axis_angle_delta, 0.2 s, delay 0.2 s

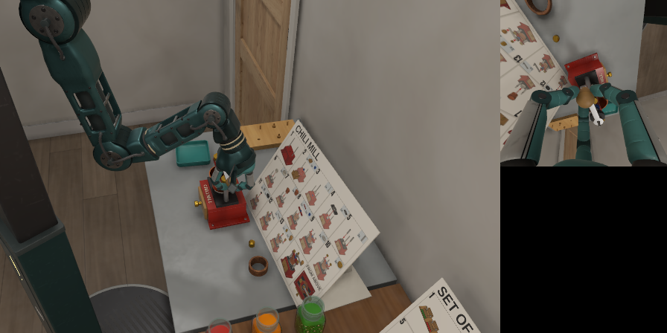R 330 -220 184, 10 23 -97, -24 95 20, 20, tips 0 -16 152, 17 10 152, -17 10 151. Base. Camera -245 -868 1025, 52 53 -67, 73 -68 3

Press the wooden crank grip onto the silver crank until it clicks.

position: 0.0 0.3 1.3; rotation: -0.90 0.44 0.00 7.3; gripper: 0.5; thumb: 0.0 2.3 -1.3; index: -3.0 -1.7 -2.0; middle: 2.7 -1.6 -1.8
base: 0.0 0.0 0.0
